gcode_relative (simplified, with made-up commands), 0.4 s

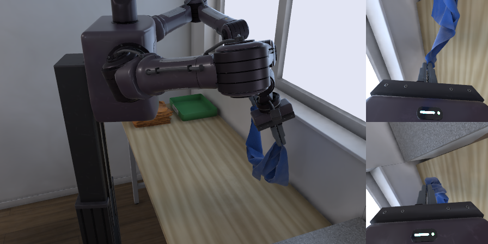R 505 -145 406, 37 0 -93, -93 -1 -37, 3. L 504 145 408, 37 0 -93, -93 -1 -37, 2. Base. Camera 166 -950 892, 5 89 -45, 100 -6 -1

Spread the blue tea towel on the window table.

T1 G91 G1 X0.9 Y-2.3 Z-0.6 A0.2 B0.1 C0.0 S4.2
T2 G91 G1 X0.8 Y-2.2 Z-0.1 A0.2 B0.1 C0.0 S0.5
M100 (base) -28.5 46.0 3.9
